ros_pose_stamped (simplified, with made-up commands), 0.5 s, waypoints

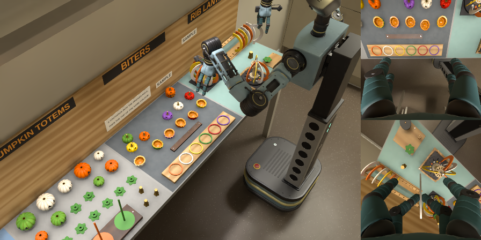R 406 -128 323, 1 -1 -100, -64 77 -1, 87, tips 19 -52 131, 19 51 131, -19 8 130, -19 -9 129. L 338 458 339, 0 -1 -100, 0 -100 1, 112, tips 19 66 131, 19 -66 131, -19 -66 131, -19 66 131. Base. Camera -385 1499 1514, 44 -50 -75, -76 -64 -2
right_pose: {position: {x: 0.4064, y: -0.1279, z: 0.3233}, orientation: {x: -0.338, y: 0.941, z: -0.004, w: 0.004}}
right_gripper: {position: 0.0869}
right_thumb: {thumb_x: 0.0186, thumb_y: -0.0518, thumb_z: 0.1307}
right_index: {index_x: 0.0186, index_y: 0.0513, index_z: 0.1312}
right_middle: {middle_x: -0.0186, middle_y: 0.0077, middle_z: 0.1295}
right_ring: {ring_x: -0.0186, ring_y: -0.0087, ring_z: 0.1292}
left_pose: {position: {x: 0.3379, y: 0.4582, z: 0.3394}, orientation: {x: 1.000, y: 0.000, z: 0.001, w: 0.003}}
left_gripper: {position: 0.1117}
left_thumb: {thumb_x: 0.0186, thumb_y: 0.0661, thumb_z: 0.1311}
left_index: {index_x: 0.0186, index_y: -0.0661, index_z: 0.1310}
left_middle: {middle_x: -0.0186, middle_y: -0.0661, middle_z: 0.1310}
left_ring: {ring_x: -0.0186, ring_y: 0.0661, ring_z: 0.1311}
base: {forward: 0.0000, left: 0.0000, turn_left: 0.000}

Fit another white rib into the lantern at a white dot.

right_pose: {position: {x: 0.3234, y: -0.1120, z: 0.2243}, orientation: {x: -0.502, y: 0.865, z: -0.005, w: -0.005}}
right_gripper: {position: 0.0866}
right_index: {index_x: 0.0186, index_y: 0.0514, index_z: 0.1311}
right_middle: {middle_x: -0.0186, middle_y: 0.0025, middle_z: 0.1271}
right_ring: {ring_x: -0.0186, ring_y: -0.0035, ring_z: 0.1269}
left_pose: {position: {x: 0.3379, y: 0.4582, z: 0.3394}, orientation: {x: 1.000, y: 0.000, z: 0.001, w: 0.002}}
base: {forward: 0.0000, left: 0.0001, turn_left: 0.000}
